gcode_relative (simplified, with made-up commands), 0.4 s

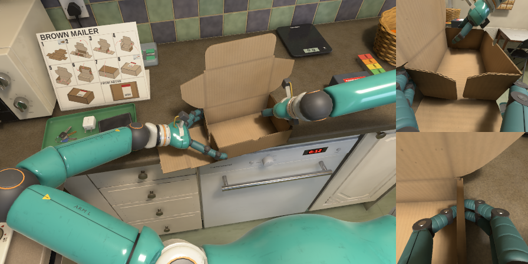R 526 -103 984, 66 9 -75, 14 -99 0, 5, tips 0 -11 144, 12 10 145, -12 11 144. L 460 100 993, 16 -92 -35, -99 -16 -1, 126, tips 0 86 139, 12 -88 137, -12 -85 140. Base. Camera -15 184 1617, 62 -5 -79, -14 -99 -5

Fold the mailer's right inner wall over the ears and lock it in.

T1 G91 G1 X2.7 Y0.5 Z-3.6 A0.0 B-0.2 C0.0 S0.0
T1 M100 (thumb) 0.0 -3.0 1.5
T1 M100 (index) 0.0 1.7 0.9
T1 M100 (middle) 0.0 1.0 1.0
T2 G91 G1 X0.2 Y0.1 Z0.3
T2 M100 (thumb) 0.0 -0.5 -1.1
